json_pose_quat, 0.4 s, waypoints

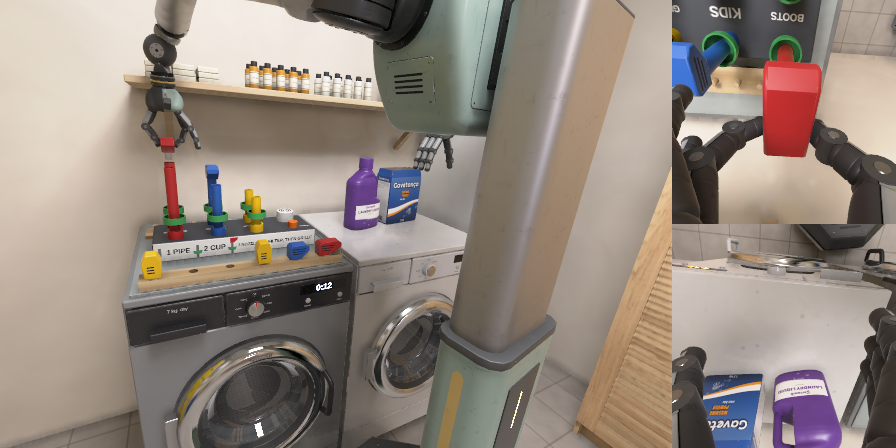R 325 -351 302, 0 0 -100, 0 100 0, 126, tips 0 -75 145, 23 74 147, 0 74 147, -23 74 147. L 726 370 329, 16 -2 -99, 18 98 1, 27, tips 0 25 144, 23 -77 145, 0 -20 146, -23 -78 145. Base. Camera -321 548 409, 75 -58 -30, -59 -80 6
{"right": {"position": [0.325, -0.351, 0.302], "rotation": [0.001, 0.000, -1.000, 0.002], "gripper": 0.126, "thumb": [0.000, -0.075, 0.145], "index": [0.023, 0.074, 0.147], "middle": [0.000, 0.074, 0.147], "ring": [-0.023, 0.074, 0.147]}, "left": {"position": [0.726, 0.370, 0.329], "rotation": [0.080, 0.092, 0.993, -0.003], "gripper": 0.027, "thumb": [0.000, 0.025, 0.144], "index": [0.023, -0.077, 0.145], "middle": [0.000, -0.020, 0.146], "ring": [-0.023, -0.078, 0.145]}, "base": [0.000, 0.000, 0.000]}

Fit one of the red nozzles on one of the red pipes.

{"left": {"position": [0.726, 0.369, 0.307], "rotation": [0.081, 0.092, 0.993, -0.003], "gripper": 0.012, "thumb": [0.000, 0.001, 0.134], "middle": [0.000, 0.016, 0.127]}}
